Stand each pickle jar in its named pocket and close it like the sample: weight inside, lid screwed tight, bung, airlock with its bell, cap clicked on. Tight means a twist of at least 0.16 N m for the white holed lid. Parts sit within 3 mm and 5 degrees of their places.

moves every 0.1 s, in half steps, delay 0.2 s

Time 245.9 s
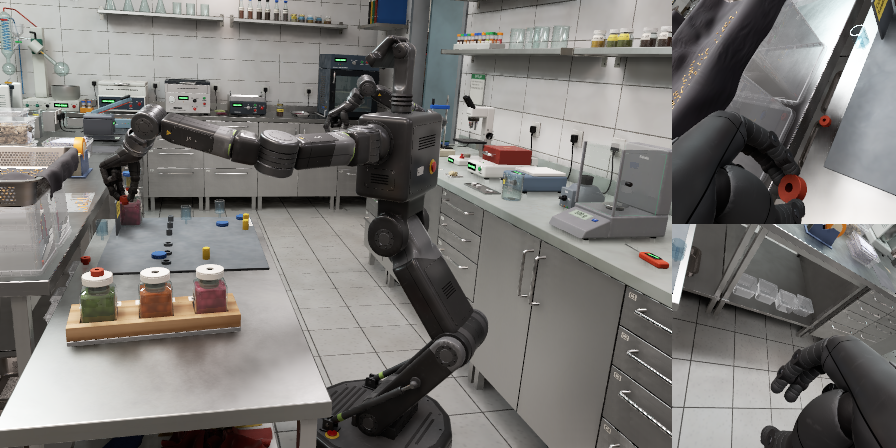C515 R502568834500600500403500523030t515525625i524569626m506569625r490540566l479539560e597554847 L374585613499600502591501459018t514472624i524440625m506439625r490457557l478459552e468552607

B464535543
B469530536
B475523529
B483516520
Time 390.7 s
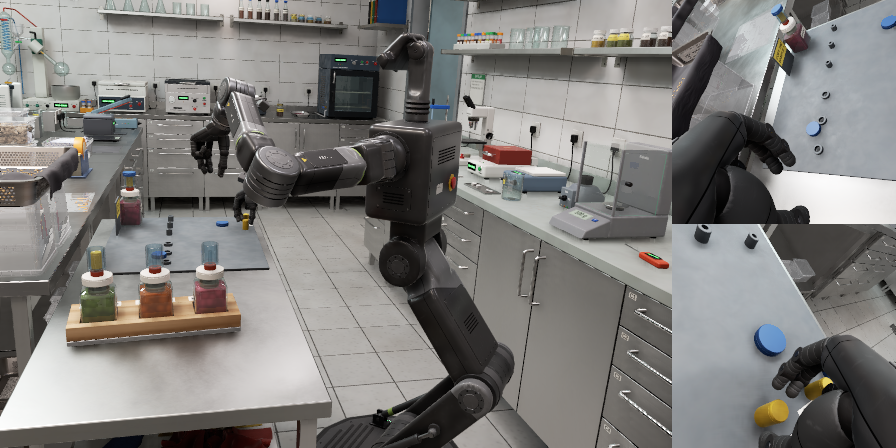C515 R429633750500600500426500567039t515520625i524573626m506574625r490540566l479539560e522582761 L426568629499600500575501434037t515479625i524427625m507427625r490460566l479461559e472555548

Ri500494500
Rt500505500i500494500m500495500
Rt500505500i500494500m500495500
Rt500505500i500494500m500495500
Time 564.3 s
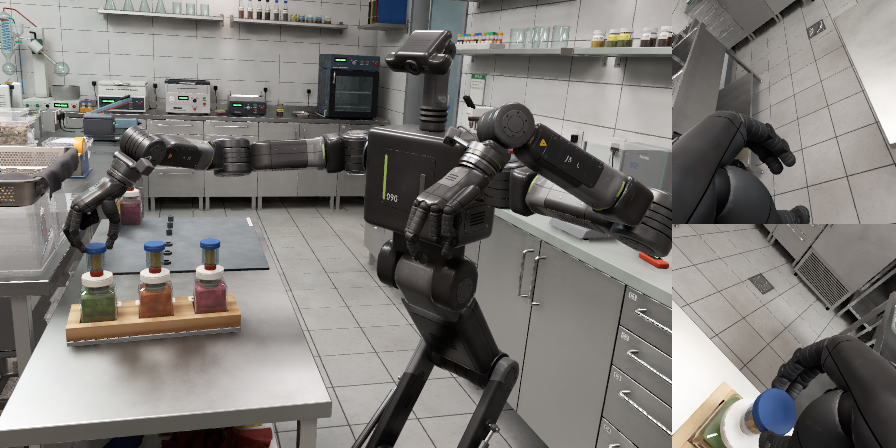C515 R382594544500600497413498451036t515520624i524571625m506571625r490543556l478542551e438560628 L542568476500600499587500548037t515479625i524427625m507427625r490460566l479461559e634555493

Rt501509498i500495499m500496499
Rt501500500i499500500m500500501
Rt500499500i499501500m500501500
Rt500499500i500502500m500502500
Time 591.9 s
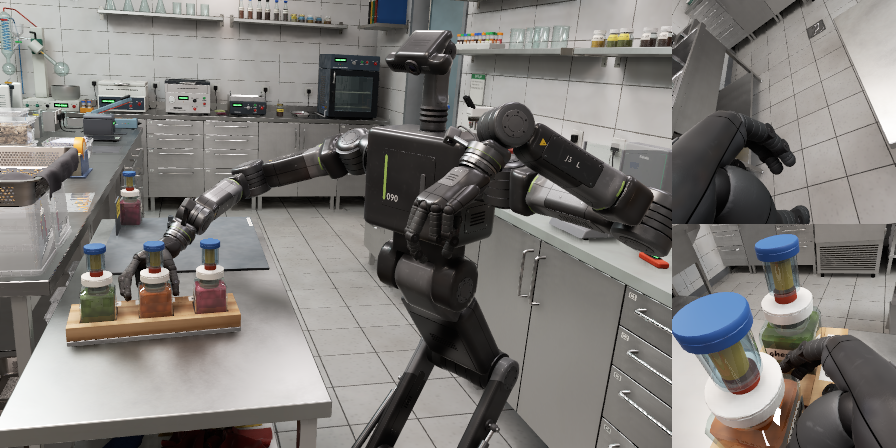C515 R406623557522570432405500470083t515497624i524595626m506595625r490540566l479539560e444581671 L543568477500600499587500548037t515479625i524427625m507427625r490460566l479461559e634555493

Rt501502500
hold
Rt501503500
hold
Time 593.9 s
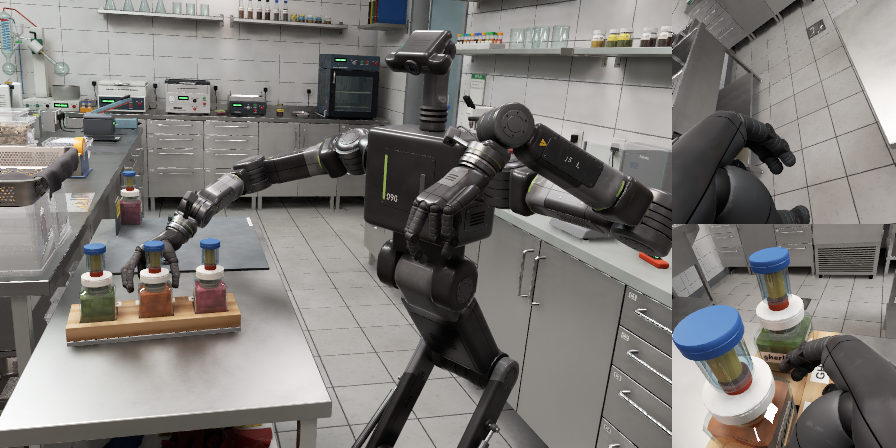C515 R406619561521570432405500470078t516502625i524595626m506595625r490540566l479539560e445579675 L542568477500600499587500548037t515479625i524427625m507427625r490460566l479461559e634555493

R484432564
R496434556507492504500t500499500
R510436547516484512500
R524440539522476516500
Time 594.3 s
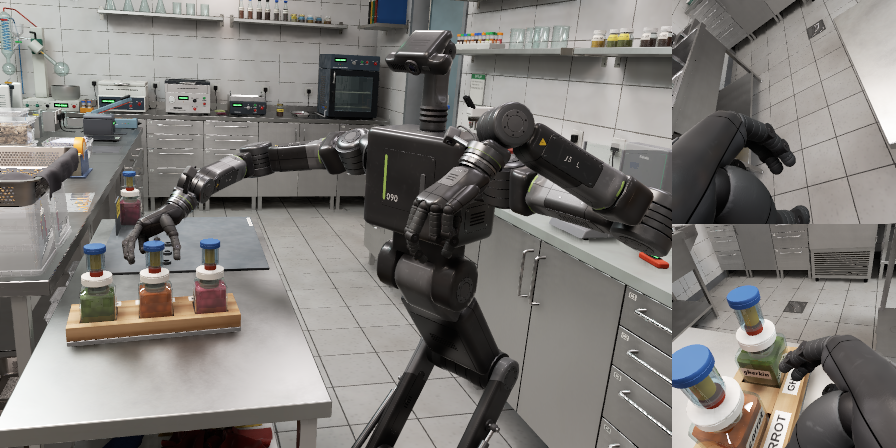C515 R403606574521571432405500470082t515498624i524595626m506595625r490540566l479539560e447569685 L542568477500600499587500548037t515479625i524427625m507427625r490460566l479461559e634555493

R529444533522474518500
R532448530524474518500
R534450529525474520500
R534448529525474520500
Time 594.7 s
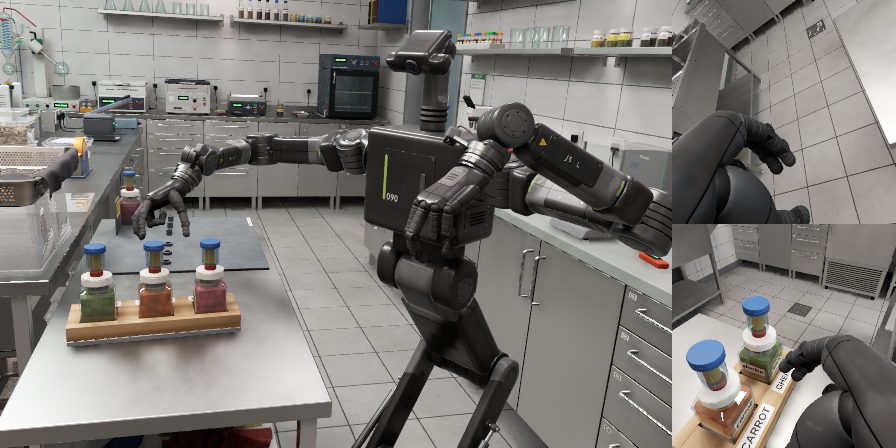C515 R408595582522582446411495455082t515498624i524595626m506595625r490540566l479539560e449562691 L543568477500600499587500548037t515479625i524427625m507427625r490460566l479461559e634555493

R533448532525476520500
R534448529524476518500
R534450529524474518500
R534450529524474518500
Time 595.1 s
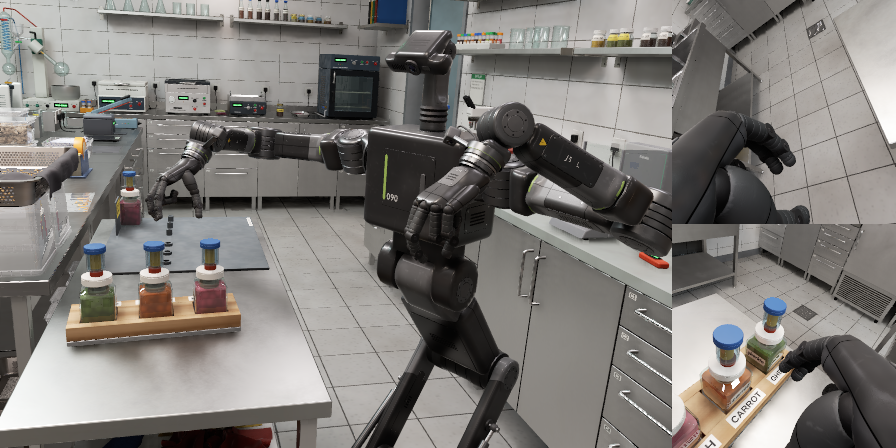C515 R414587588518591463419492442082t515498624i524595626m506595625r490540566l479539560e451559694 L543568477500600499587500548037t515479625i524427625m507427625r490460566l479461559e634555493

R534450529524474518500
R534448529524474518500
R536450529524476518500
R531456526522478516500
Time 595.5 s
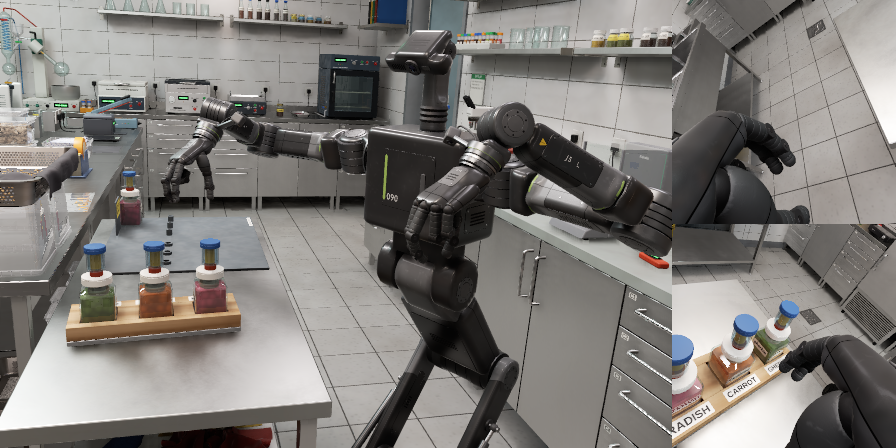C515 R421576595510598483433494426082t515498624i524595626m506595625r490540566l479539560e451556694 L543568477500600499587500548037t515479625i524427625m507427625r490460566l479461559e634555493

R526464523519480513500
R517476516513486509500
hold
hold
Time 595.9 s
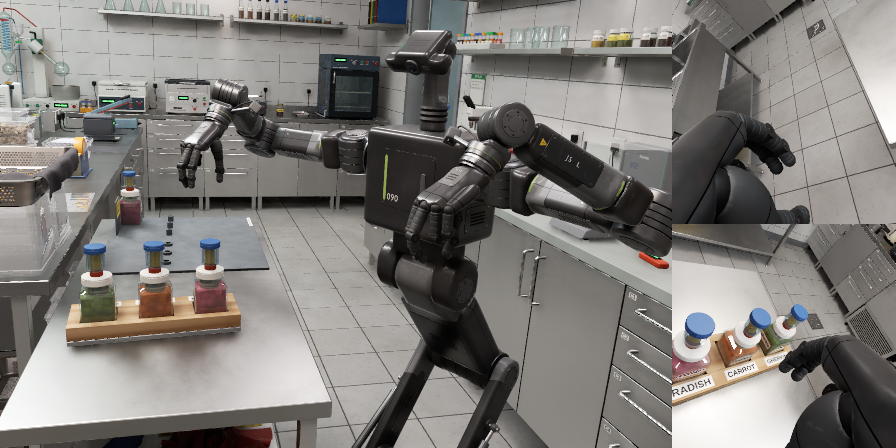C515 R427568601501600498445499416082t515498624i524595626m506595625r490540566l479539560e450555692 L543568477500600499587500548037t515479625i524427625m507427625r490460566l479461559e634555493

hold
hold
hold
R499500498
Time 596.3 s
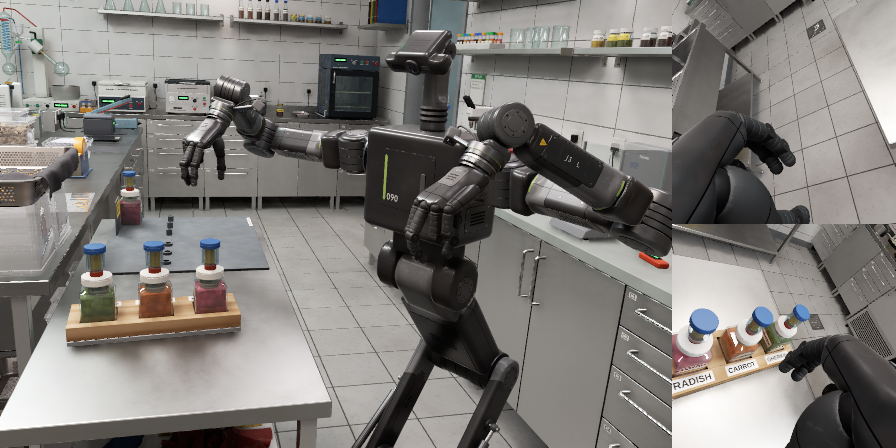C515 R427568601500600500446500416082t515498624i524595626m506595625r490540566l479539560e449555692 L543568477500600499587500548037t515479625i524427625m507427625r490460566l479461559e634555493

R499500496
hold
hold
hold
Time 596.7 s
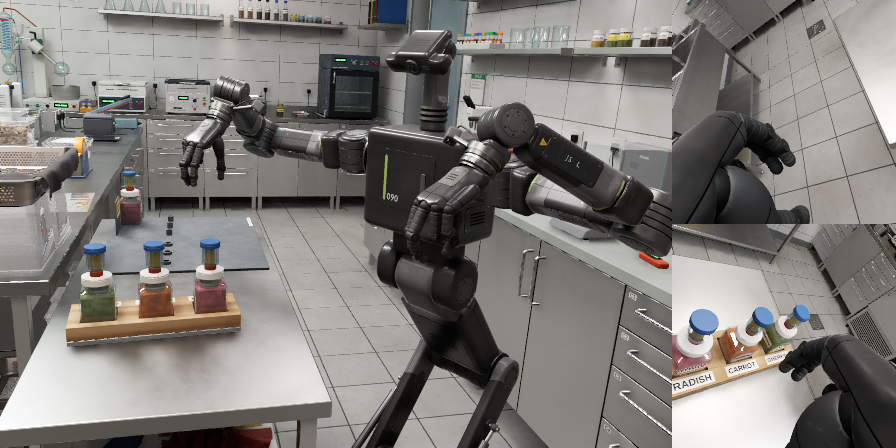C515 R427568601500600499446500416082t515498624i524595626m506595625r490540566l479539560e449555691 L543568477500600499587500548037t515479625i524427625m507427625r490460566l479461559e634555493

hold
hold
hold
hold
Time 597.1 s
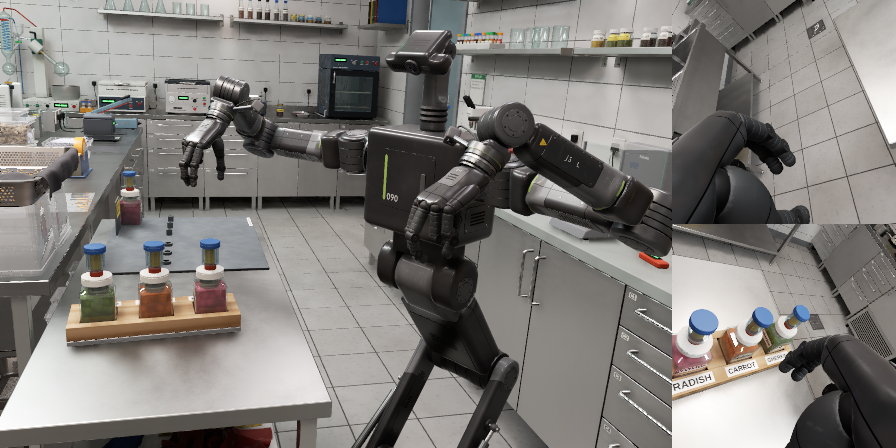C515 R427568601500600499446500416082t515498624i524595626m506595625r490540566l479539560e449555691 L543568477500600499587500548037t515479625i524427625m507427625r490460566l479461559e634555493

hold
hold
hold
hold
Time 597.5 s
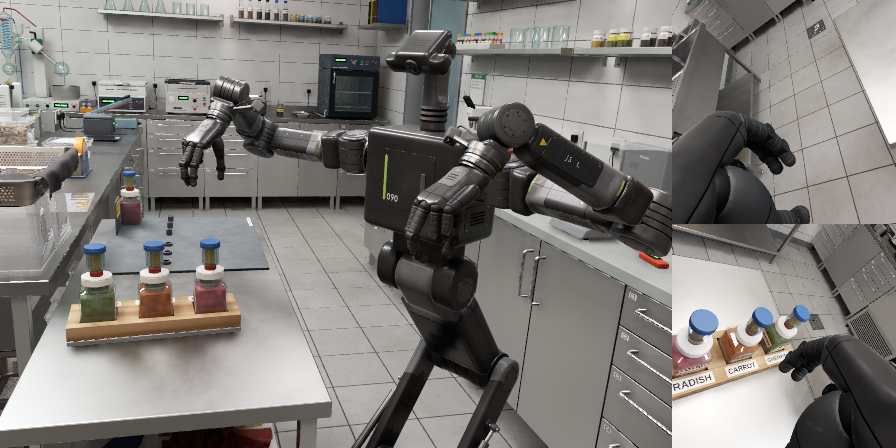C515 R427568601500600499446500416082t515498624i524595626m506595625r490540566l479539560e449555691 L543568477500600499587500548037t515479625i524427625m507427625r490460566l479461559e634555493

hold
hold
hold
hold
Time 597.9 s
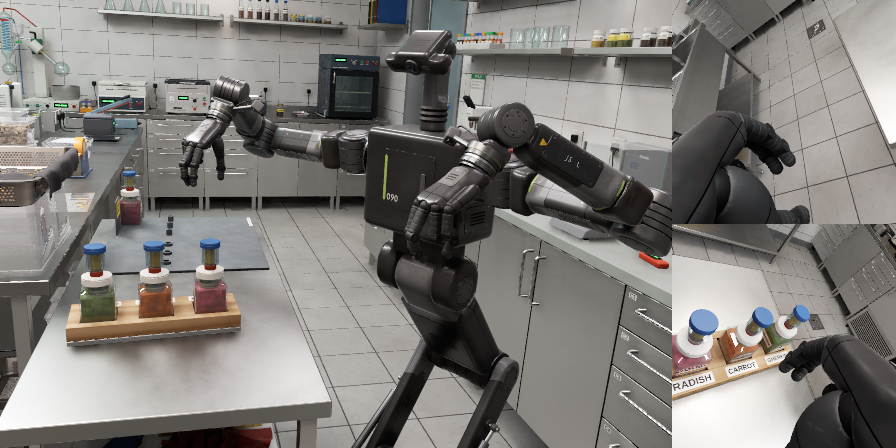C515 R427568601500600499446500416082t515498624i524595626m506595625r490540566l479539560e449555691 L543568477500600499587500548037t515479625i524427625m507427625r490460566l479461559e634555493

hold
hold
hold
hold
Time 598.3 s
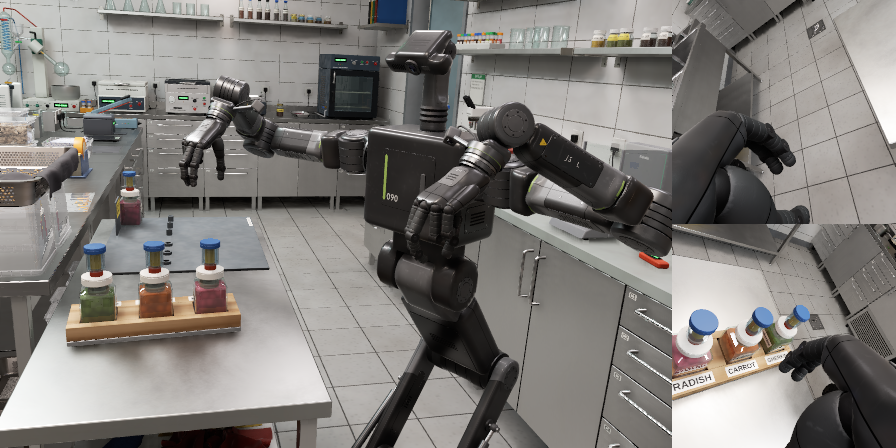C515 R427568601500600499446500416082t515498624i524595626m506595625r490540566l479539560e449555691 L543568477500600499587500548037t515479625i524427625m507427625r490460566l479461559e634555493

hold
hold
hold
hold
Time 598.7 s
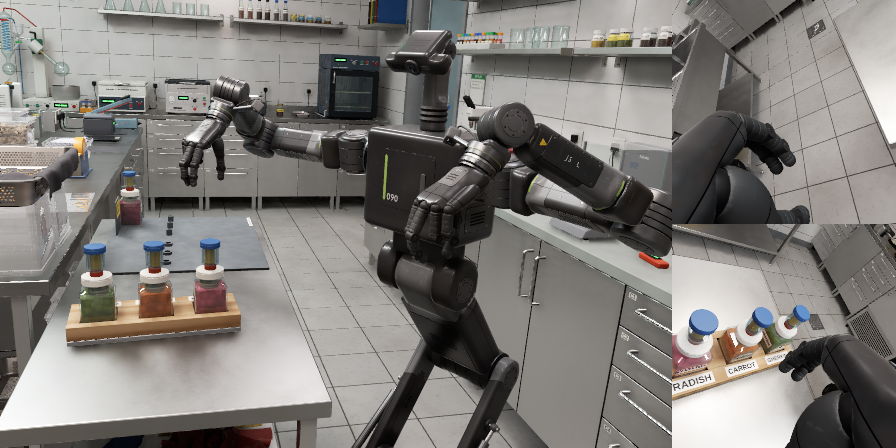C515 R427568601500600499446500416082t515498624i524595626m506595625r490540566l479539560e449555691 L543568477500600499587500548037t515479625i524427625m507427625r490460566l479461559e634555493

hold
hold
hold
hold
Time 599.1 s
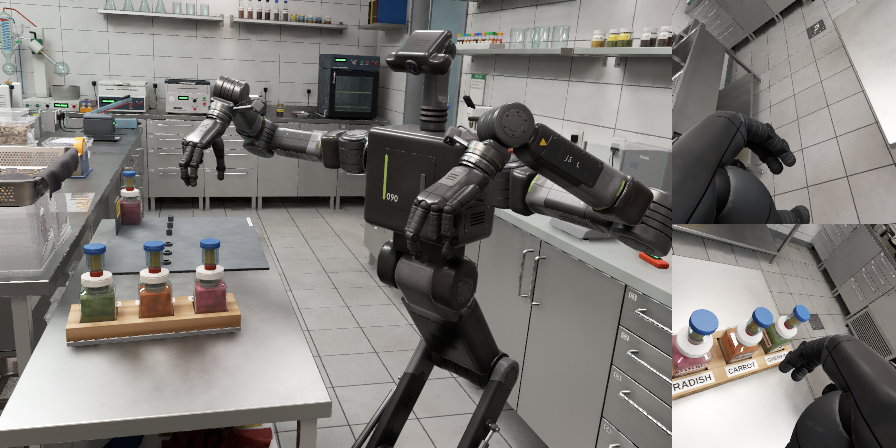C515 R427568601500600499446500416082t515498624i524595626m506595625r490540566l479539560e449555691 L543568477500600499587500548037t515479625i524427625m507427625r490460566l479461559e634555493

done
